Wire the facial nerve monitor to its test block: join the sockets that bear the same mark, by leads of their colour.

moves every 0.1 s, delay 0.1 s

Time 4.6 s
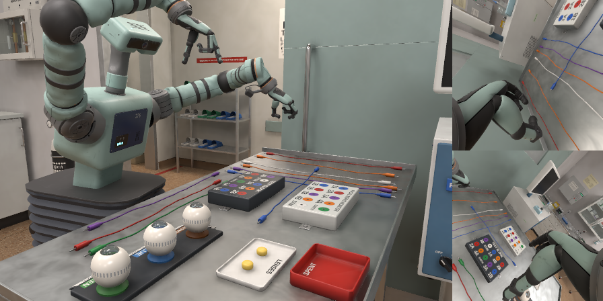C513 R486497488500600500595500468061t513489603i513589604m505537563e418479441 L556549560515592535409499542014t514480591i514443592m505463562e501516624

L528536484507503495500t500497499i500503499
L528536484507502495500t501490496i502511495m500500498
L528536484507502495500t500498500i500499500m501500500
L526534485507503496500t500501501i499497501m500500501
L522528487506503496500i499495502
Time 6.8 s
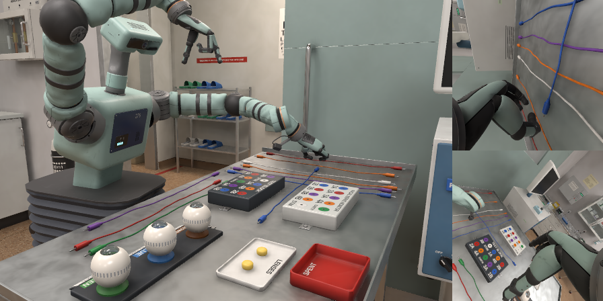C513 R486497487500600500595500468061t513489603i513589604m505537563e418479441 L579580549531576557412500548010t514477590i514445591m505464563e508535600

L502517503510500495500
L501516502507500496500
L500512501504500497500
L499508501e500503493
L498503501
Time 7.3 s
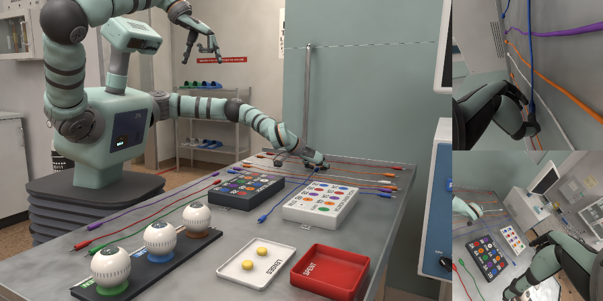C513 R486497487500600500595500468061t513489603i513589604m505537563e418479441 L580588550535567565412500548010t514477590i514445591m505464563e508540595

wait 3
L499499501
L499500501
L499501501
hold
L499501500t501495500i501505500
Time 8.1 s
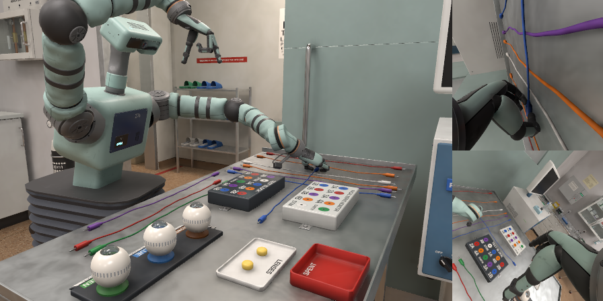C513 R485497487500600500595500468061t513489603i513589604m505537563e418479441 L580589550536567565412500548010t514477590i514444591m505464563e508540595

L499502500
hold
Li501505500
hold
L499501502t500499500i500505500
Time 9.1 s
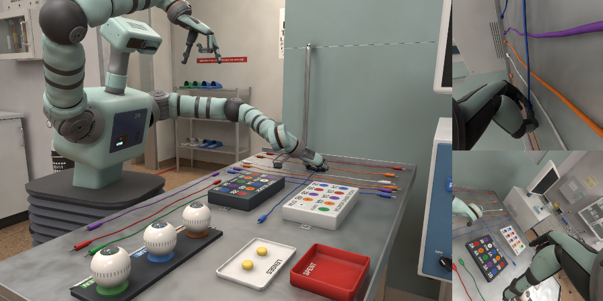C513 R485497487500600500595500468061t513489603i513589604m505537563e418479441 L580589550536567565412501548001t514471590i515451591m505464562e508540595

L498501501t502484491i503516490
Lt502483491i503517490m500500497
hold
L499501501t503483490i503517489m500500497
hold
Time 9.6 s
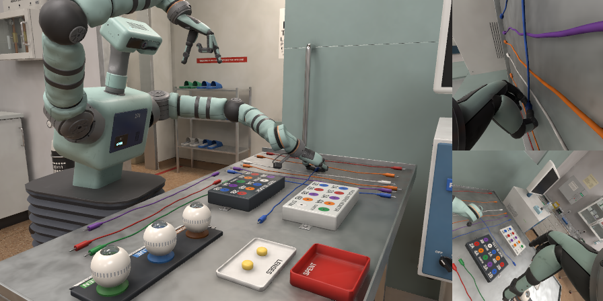C513 R485497487500600500595500468061t513489603i513589604m505537563e418479441 L580588550536567565412501548001t514470590i516451591m505464558e508540595

Lm500500497
L499494500499499501500
L499486500496497502500
L499476498493496504500t502484491i503516490m500499498
L498468493489495505500t502489493i502512493
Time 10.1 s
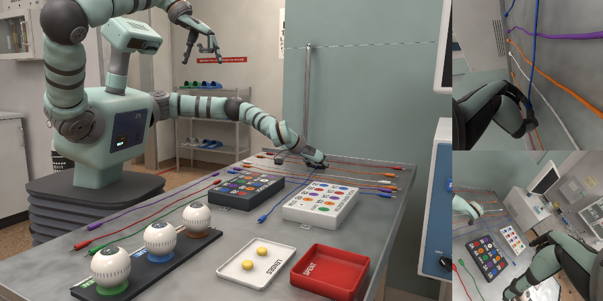C513 R486497487500600500595500468061t513489603i513589604m505537563e418479441 L580584549531572562410500544001t515470590i516451592m505463554e508537596

L498465489487494506500t501493496i501508496m500499498
L498465485485493506500
L497468482484493506500
L497470481484493506500t501492496
L497472480484493505500
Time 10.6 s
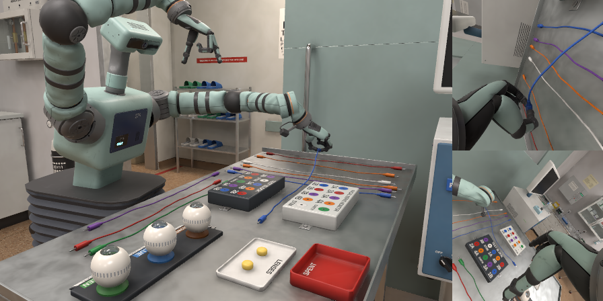C513 R486497487500600500595500468061t513489603i513589604m505537563e418479441 L578565538513591540405500531001t515471590i515451592m505462552e507529590

L497474478484493505500
L497476478483492504500
L496479477483492503500
L495483477483493503500
L495485476483493503500
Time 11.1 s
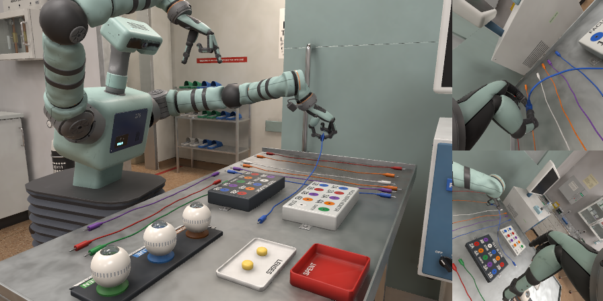C513 R486497487500600500595500468061t513489603i513589604m505537563e418479441 L577555525502599513402500519001t515471590i515451592m505462552e505525581

L496488476484493502500t501490495i502510495
L495490474483493501500t501492496i502508496
L495492474483493501500t501490495i502510495
L495495474483493501500t502488494i502512493
L494497473482493500500t502487493i502513492e498501493
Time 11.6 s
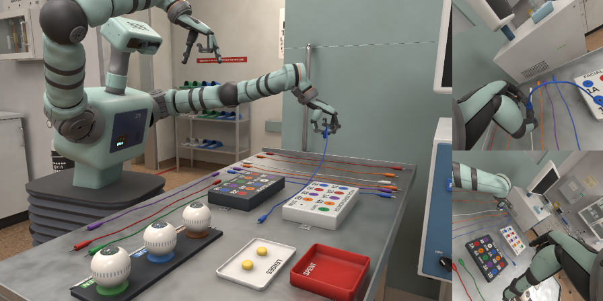C513 R486497487500600500595500468061t513489603i513589604m505537563e418479441 L575551509499598481400500505001t515471590i516451592m505462552e503524574

L494499473482493500500t502485491i503515490
L494502474483493500500t503483489i504516489
L494507474483493499500t503482489
L494512475483493498500
L495519478483493498500t502484490
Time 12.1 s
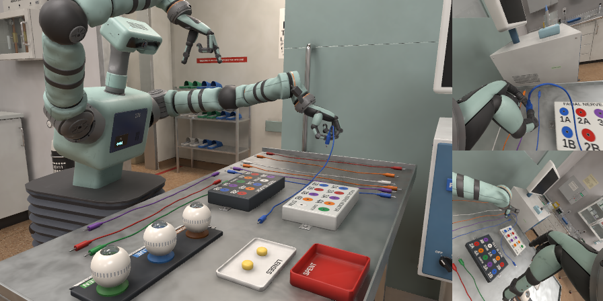C513 R486497487500600500595500468061t513489603i513589604m505537563e418479441 L572554493504587451400500491001t515471590i515451592m505462552e503528573

L495525482484493498500t501488493i503512493
L496529488487494498500t500492496i502508496
L497527494491496498500
L498521498494498499500
L498512500
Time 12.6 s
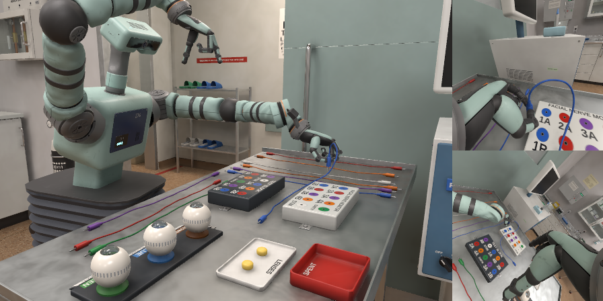C513 R486497487500600500595500468061t513489603i513589604m505537563e418479441 L572569486512574434402500482001t515471590i517452592m505462552e504539575

L498504501
hold
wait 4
L499498502
hold
L498498502
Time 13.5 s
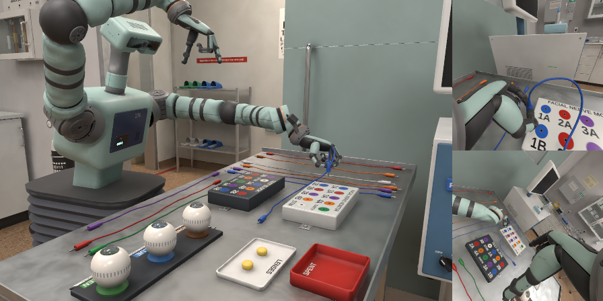C513 R486497487500600500595500468061t513489603i513589604m505537563e418479441 L572570486512574434402500482001t515471590i517452592m505462552e504540575

L498498502
hold
hold
L496499499499500499500
L494501496
L492503493500500499500
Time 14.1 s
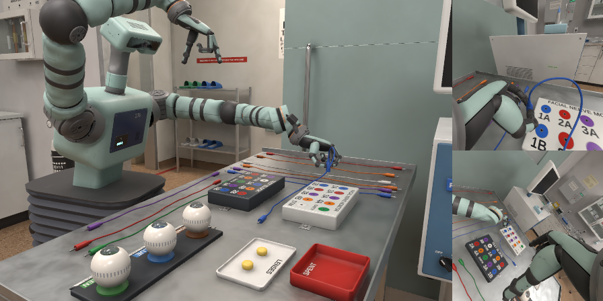C513 R486497487500600500595500468061t513489603i513589604m505537563e418479441 L571570485513573433402500482001t515471590i517452592m505462552e504541575

L490504492500500499500
L491504493500500499500
L494504496500500499500
L496505499
L498505501
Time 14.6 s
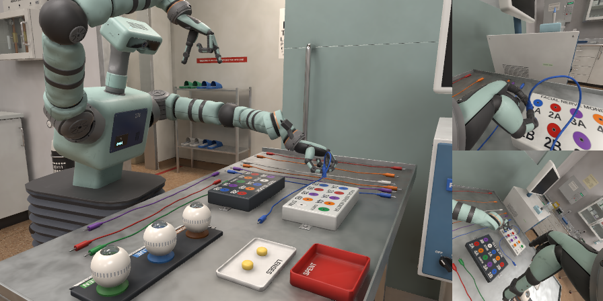C513 R486497487500600500595500468061t513489603i513589604m505537563e418479441 L567573481514573433402502482001t515471590i517452592m505462552e503543573

L499505501e499501497
L499504501
hold
Lt502490495i500510494
Lt503488494i501511493
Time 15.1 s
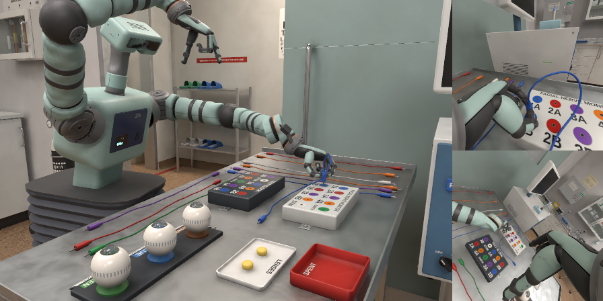C513 R485497487500600500595500468061t513489603i513589604m505537563e418479441 L567575481514573433402502482001t515471590i515451592m505462552e503543573

Lt503486492i503513492
Lt502484490i503515490
L498500500t503478484i505520484
L497501500t503476483i506522483
L497501500i505523482
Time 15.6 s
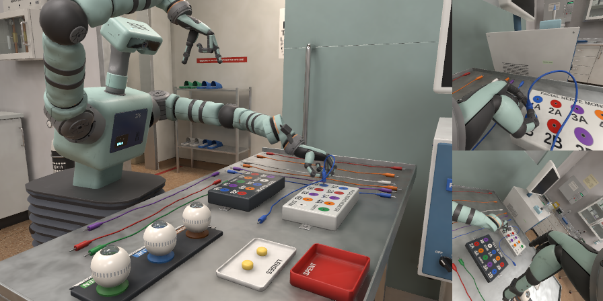C513 R486497487500600500595500468061t513489603i513589604m505537563e418479441 L568575482514573433402502481001t516471590i516451592m505462552e503543573

Lt503476482
hold
hold
L498502499
L497504499
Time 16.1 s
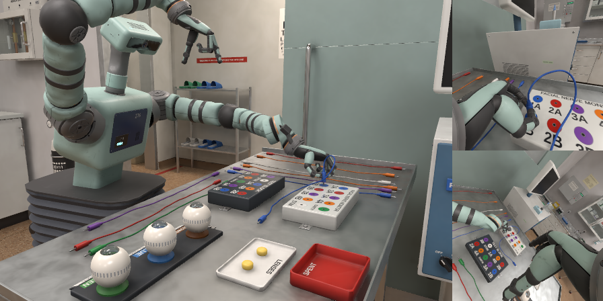C513 R486497487500600500595500468061t513489603i513589604m505537563e418479441 L568576482514573433402502481001t517470590i515451592m505462552e503543573

L497505499
L498505499
L497505499
L497506499
L498508499
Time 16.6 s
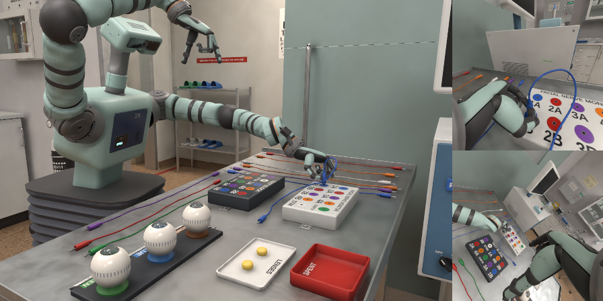C513 R485497488500600500595500468061t513489603i513589604m505537563e418479441 L567577481515573433402502481001t518470590i516451592m505462552e503544572

L498508499
L497505499
hold
L497501500t500477483i506524481
hold
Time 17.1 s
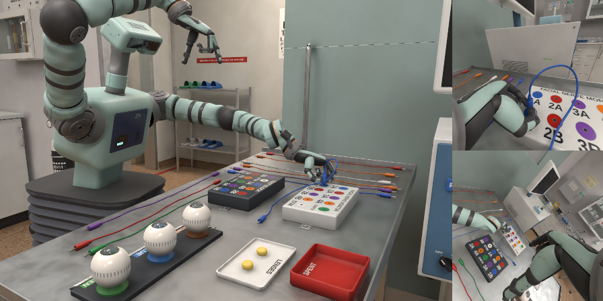C513 R486497487500600500595500468061t513489603i513589604m505537563e418479441 L568579481514573433402502481000t519470590i515451592m505462552e503545572

hold
L497502499
L496502499
L496503500
hold
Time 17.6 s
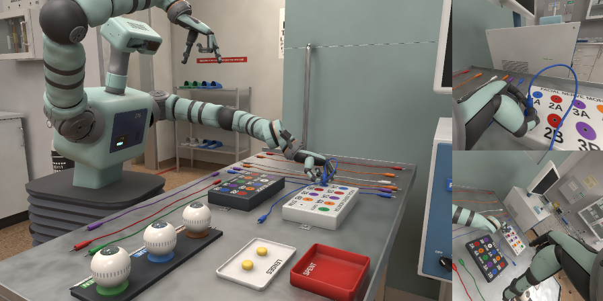C513 R486497487500600500595500468061t513489603i513589604m505537563e418479441 L567579481514573433402502481000t519469590i515451592m505462552e503545572

hold
L496504499t499478483i506524479
hold
L496505499
hold
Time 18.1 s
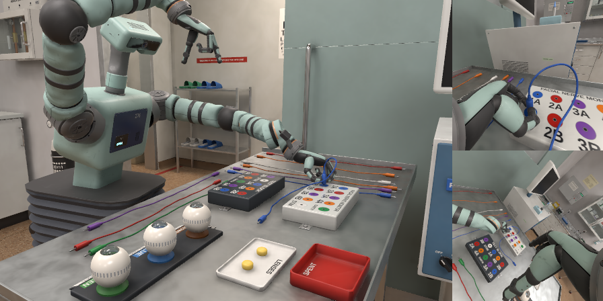C513 R485497488500600500595500468061t513489603i513589604m505537563e418479441 L567579481515573433402503481000t519469590i515450592m505462552e502545572

Lt500477483i506524480
hold
hold
L497503499t500487493i503514492
L497501499t500501500i500501500
L497501499i500499500
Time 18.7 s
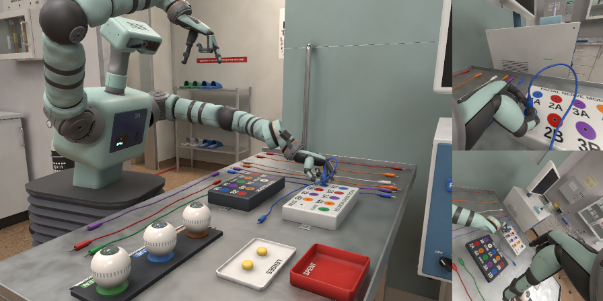C513 R486497487500600500595500468061t513489603i513589604m505537563e418479441 L567579481514573433402502481000t519469590i515450592m505462552e502545572

Lt500502500i500498500
L498499500t500502500i500498500
Lt500503500i500498500
Lt500504500i500496500
hold
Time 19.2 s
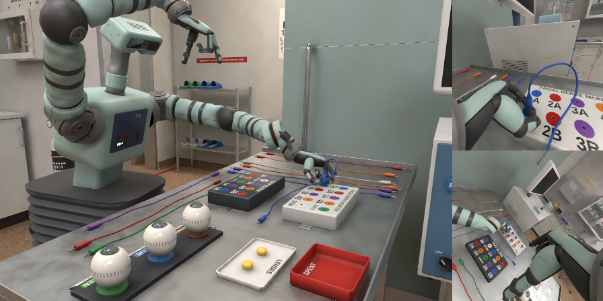C513 R485497487500600500595500468061t513489603i513589604m505537563e418479441 L567580481514573433402502482006t519473590i515446592m505462552e502545572

Lt499502500i500499499m500500502
Lt498502500i500499499m500501505
Lt497503501i500498500m500502506
Lt497503501m500501506
Li499499500m500500505
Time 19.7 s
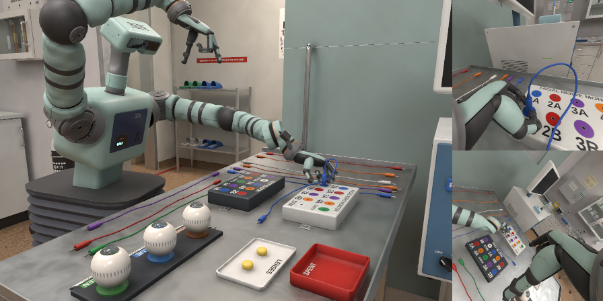C513 R486497487500600500595500468061t513489603i513589604m505537563e418479441 L567580481514573433402502482010t517477590i515444592m505464558e502545572

Lt498501500
hold
hold
L499498503
L499498506499499500500 B501500498
L498499511m500500501 B503499494
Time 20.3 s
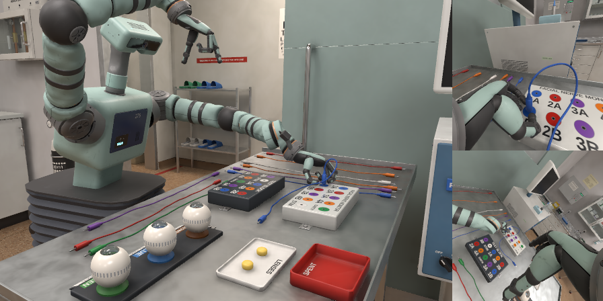C513 R486497487500600500595500468061t513489603i513589604m505537563e418479441 L567579481514573433402502481012t514478590i514443592m505464562e503545573

L499499516500498500500 B505499490
R500499500 L499500520500497500500 B507498488
L499499524500497500500e506500522 B508498485
L499499528500497500500e507499525 B509498483
L499499531500496500500e506500527 B510497481
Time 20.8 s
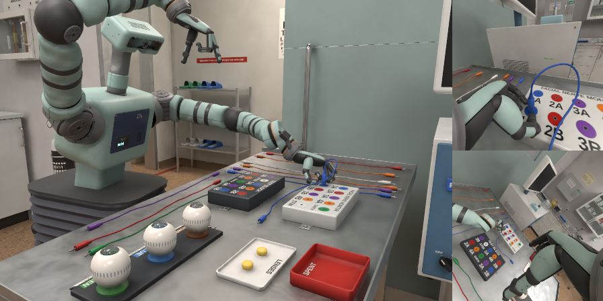C513 R486497480500600500593500463061t513489603i513589604m505537563e415479438 L567580482515572433402502481012t514478590i514443592m505464563e511546577

L499498533500496500500 B511497479
L498498534501496500500 B512497478
L498499534501496500500 B512497478
L499500533500495501500 B511497479
L499499532500496501500 B511497480
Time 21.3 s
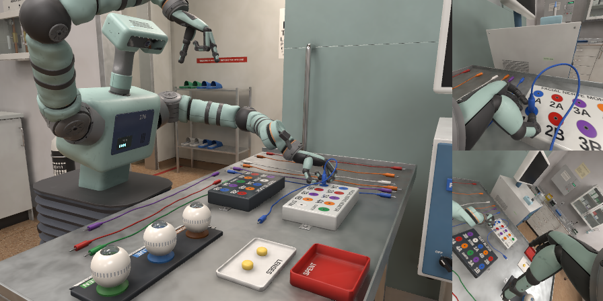C513 R485497470500600500590500456061t513489603i513589604m505537563e411479432 L567580482515573433402502481012t514478590i514443592m505464563e521547580

L498498531500496500500e502498524 B510497481
L499498528500496500500e501497521 B509498482
L499499523500497500500e500498518 B508498484
L499498519500498500500 B507498488
L499499515 B505499491
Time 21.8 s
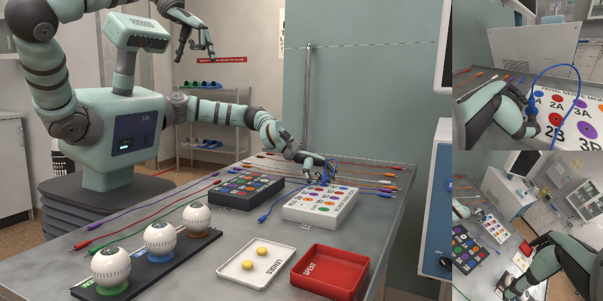C513 R483497460500600500587500450061t513489603i513589604m505537563e407479428 L567580482515572433402502481012t514478591i514443592m505464563e528545581

L499498510500499500500 B503500494
L499498505
hold
hold
hold
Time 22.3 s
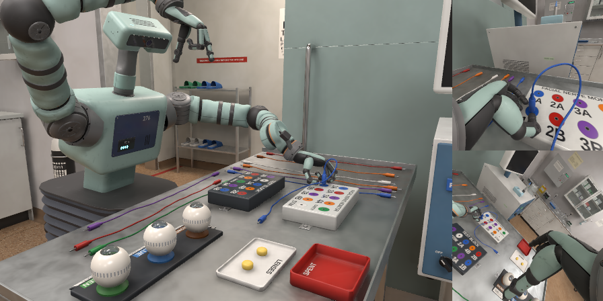C513 R483497459500600500586500449061t513489603i513589604m505537563e407479428 L567579482515572433402502481012t514478590i514443592m505464563e529545581

hold
L500495499508500502500
L500490498515500503500
L499489498518500504500
L500489498518499504500
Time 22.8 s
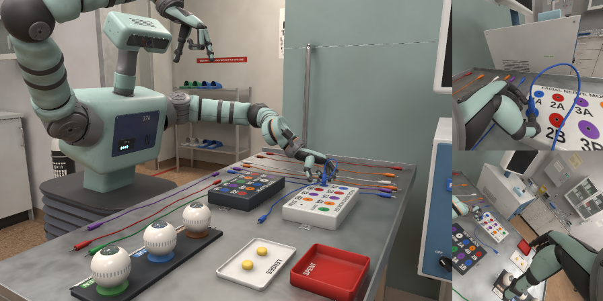C513 R483497459500600500586500449061t513489603i513589604m505537563e407479428 L568577482512584447402502481012t514478590i514443592m505464563e530540575

L500489497518500504500
L500489497518500504500
L500492499518500504500
L500495500518500504500
L499497500518499504500
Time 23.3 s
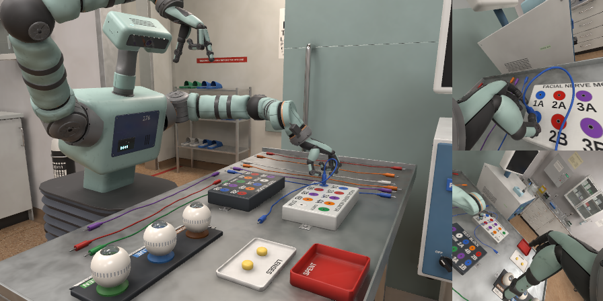C513 R483497459500600500586500449061t513489603i513589604m505537563e407479428 L568574482504598479402500482012t514478590i514443592m505464563e528533561

L499497500517499504500
L499498500510500502500
hold
hold
L499498502500500500500t500497500i500503500
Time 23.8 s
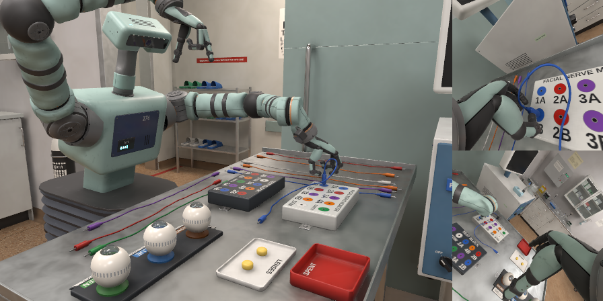C513 R483497459500600500586500449061t513489603i513589604m505537563e407479428 L568574482501600495402500481012t514478590i514443592m505464563e525531553

Lt501495500i501505500
Li501505500
Lt500497500i501505500
Li501505500
Li501505500
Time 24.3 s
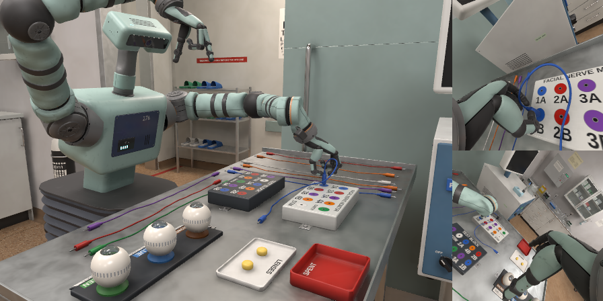C513 R483497459500600500586500449061t513489603i513589604m505537563e407479428 L568574482501600495402500481003t515473591i516450592m505464563e525531553

Lt500498500i500505500
Lt500502500i500501500
Lt501492495i501509494m500500498
Lt502483489i503516487m500500497
Lt503479486i505519484
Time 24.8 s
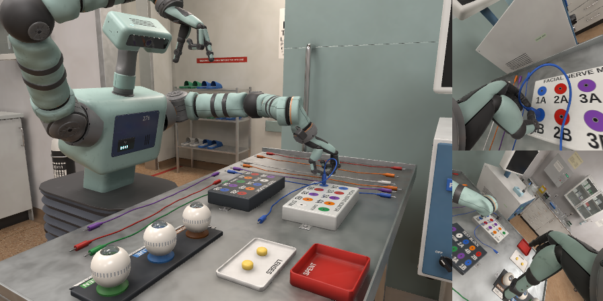C513 R483497459500600500586500449061t513489603i513589604m505537563e407479428 L568574482501600495402500481001t515473590i515453592m505464561e525531553

Lt503478486m500500497
Lt503476485i505522483
Lt503476484i505522482m500500497
Li506523481
L499500501t504476482i506523480m500500497
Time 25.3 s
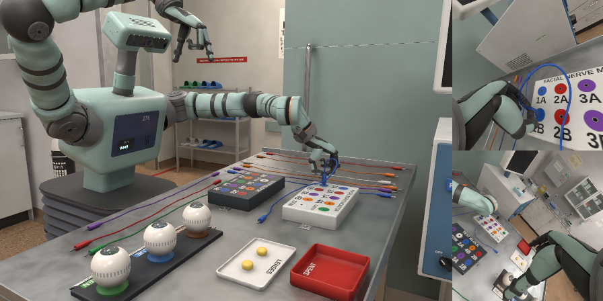C513 R483497459500600500586500449061t513489603i513589604m505537563e407479428 L568574482501600495402500481001t515472591i516453592m505464557e525531553

L499501501
L499502501
L499504501m500499498
L499505501
L499507501
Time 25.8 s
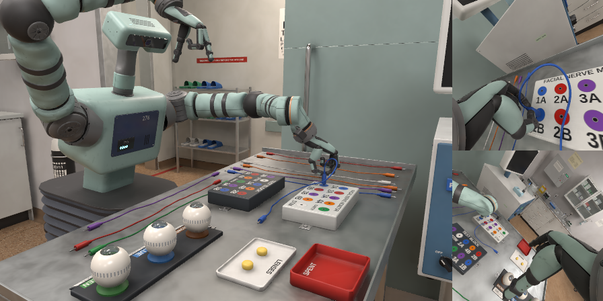C513 R483497459500600500586500449061t513489603i513589604m505537563e407479428 L568574482501600494402500481001t515472591i515453592m505463554e525531553

L500509501
L500511501
L500512501
L500510501
L499511501
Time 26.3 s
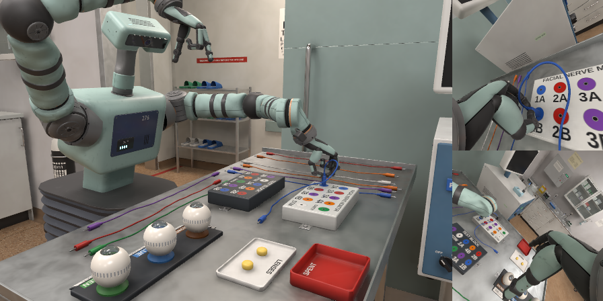C513 R483497459500600500586500449061t513489603i513589604m505537563e407479428 L568575482501600494402500481002t515472590i515453592m505463553e525532553

L499513501
L499515501
L501500500500500500500
L500497500
L499498500500500500500
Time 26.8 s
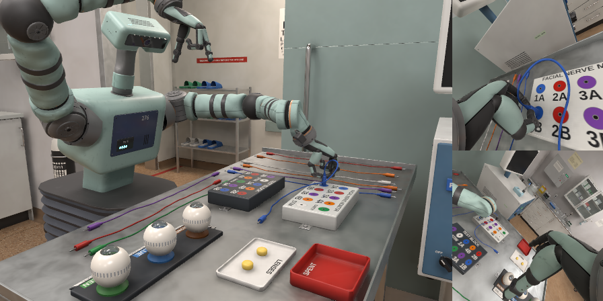C513 R483497459500600500586500449061t513489603i513589604m505537563e407479428 L568576482501600494402500481001t515472590i515454592m505463553e525532553

R498498501 L499498500
hold
hold
R503508499499500501500t500501500i500499500 L498498500t502478485i505521482
R508518497498499501500t500506501i500494501 Lt501489494i502511493
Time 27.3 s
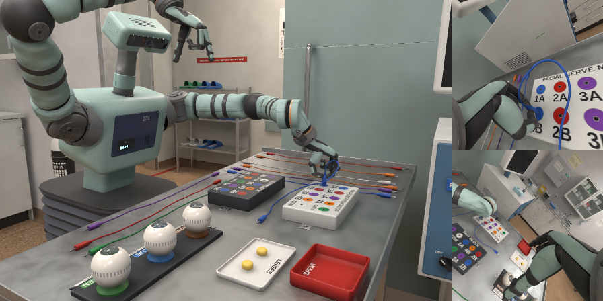C513 R484498458500600499586500449060t513490603i513588604m505537563e408479427 L568576482501600495402500481001t516472590i515453592m505463553e525532553

R514527495496499502500t500509499i500489497 Lt500501500i500501500
R518533494495499503500t500512494i500485489 Li499499500
R521539493495499503500t500513488i500487487 L498497503498500500500t500502500i499498500
R523541492495499503500t500511488i500490490 L498495507496500499500t500503500i499498500
R524541492495499502500t501511492i501490496 L497491511493500498500t500504500i499496499
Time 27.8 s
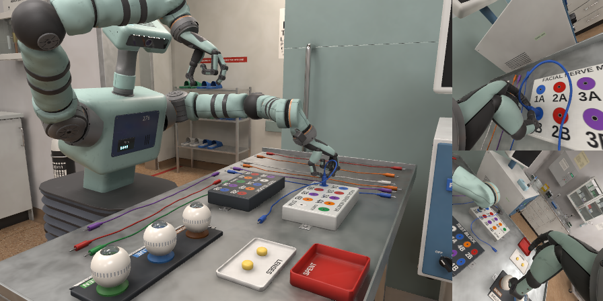C513 R493515455495600492587500450034t513506596i513569593m505537563e417485425 L568575483501600493402500481004t515474590i515451593m505463553e526532556

R525541493494498502500t501510496i501490499 L496486513490500498500t500502500i500495499m500501504
R525541492494498503500t501510499i501495500 L496481516487500498500t499503500i499494499m500500505
R526540491495499503500t501509499i501495500 L496475517485500498500t499501500m500500505
R526541491495499502500t499502500i500498500 L495466518485502497500m500500505
R524542491495499502500t500505498i502490496m500500498 L494458520486503498500i500499500m500500504
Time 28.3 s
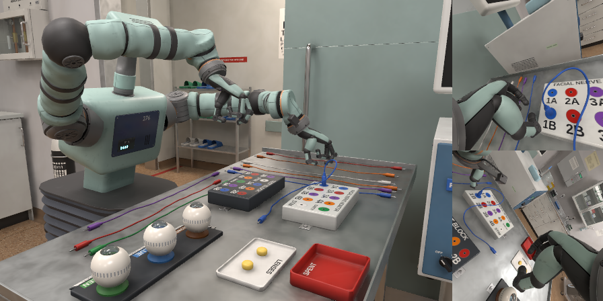C513 R509541449489597481588501453014t514521590i514558591m505537563e430493426 L566563490507594467402501482011t514478590i514444592m505463559e529528575

R522543492495499502500t500498500i500498500m501500500 L492453522490506499500m500500503
R520543493495499501500t501502500 L489452524495508499500
R518545493496499501500t501506499i501494499m500500499 L488454527498510500500
R515545493497499501500t500500501i500501501m499500500 L487456530499512501500
R512540495497499500500t500500501 L484461535500514501500
